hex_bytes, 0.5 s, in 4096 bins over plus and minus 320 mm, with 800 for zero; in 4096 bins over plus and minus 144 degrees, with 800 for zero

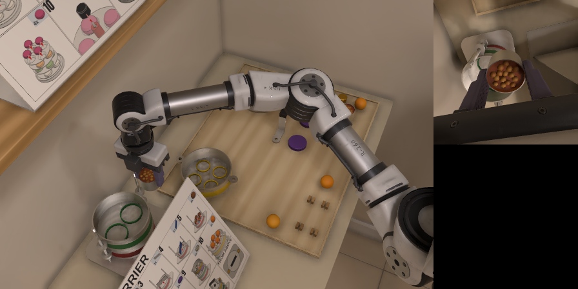R -206 883 625, 1 100 0, 90 -1 -44, 49. Base. Camera 1954, -4 78 63, 100 5 0

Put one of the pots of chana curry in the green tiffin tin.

70A6B69597FE7FE80BA63800800800
